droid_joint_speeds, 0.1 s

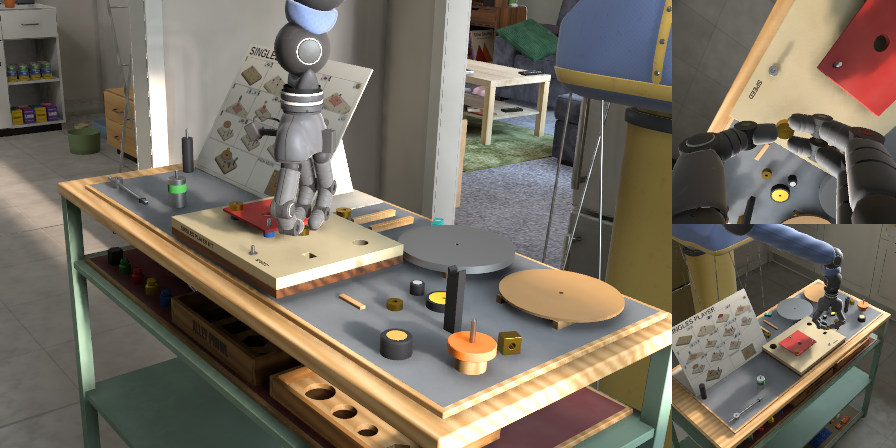R joints 103 19 -126 88 -59 13 -52, 840 -97 94, 0 0 -100, -87 -50 0, 11, tips 0 -18 158, 15 15 161, -15 15 161. Torso joints 813. Base. Camera 1512 808 500, -60 -73 -33, -78 62 3

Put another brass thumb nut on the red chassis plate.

[-0.01, 0.10, 0.09, 0.06, -0.11, -0.09, -0.79, 1.00, 0.000, 0.000, 0.000, 0.000, -0.009, -0.008, 0.000, -0.009, -0.004, -0.009, 0.000, 0.000, 0.00]
